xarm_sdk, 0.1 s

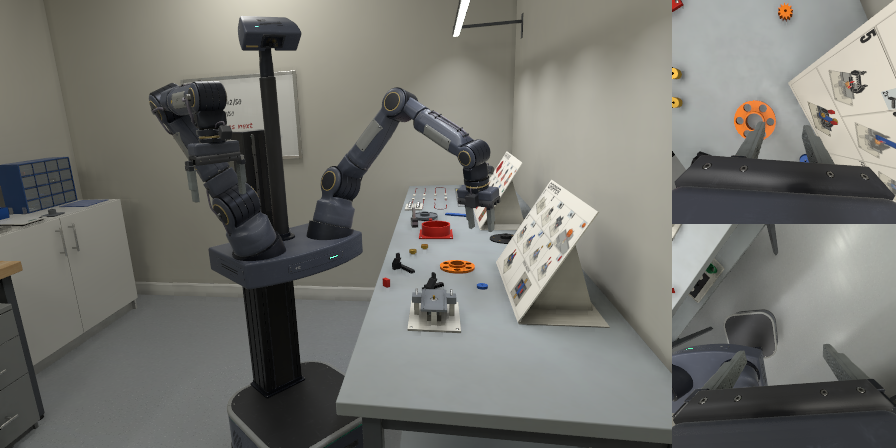R 269 -343 329, 0 0 -100, 0 -100 0, 110. L 529 351 144, -2 22 -98, 100 8 0, 53. Base. Camera 1302 -805 511, -76 60 -25, 63 78 -6
right.set_servo_cartesian([269.4, -342.7, 328.6, -180.0, 0.1, 0.0])
right.set_gripper_position(850)
left.set_servo_cartesian([529.2, 350.7, 143.5, -179.8, -12.6, 94.5])
left.set_gripper_position(407)
base.move(0.0, 0.0, 0.0)

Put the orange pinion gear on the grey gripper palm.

right.set_servo_cartesian([269.5, -342.9, 328.6, -180.0, 0.1, 0.0])
left.set_servo_cartesian([525.5, 357.1, 142.2, -179.7, -12.4, 94.0])
